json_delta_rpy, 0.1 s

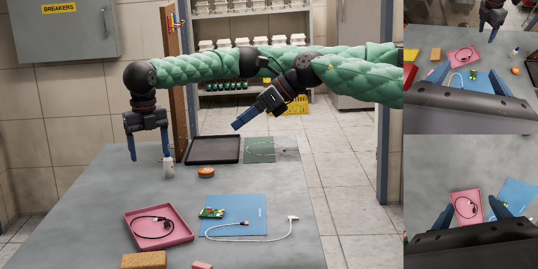R 893 -620 168, 0 0 -100, -93 38 0, 80. L 792 -376 266, 52 -64 -57, -83 -54 -14, 89. Camera 1670 405 618, -66 -69 -31, -70 71 -8

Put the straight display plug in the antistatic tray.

{"right": {"position": {"x": -0.8, "y": -2.0, "z": 0.7}}, "left": {"position": {"x": -0.1, "y": -0.2, "z": 0.0}}}
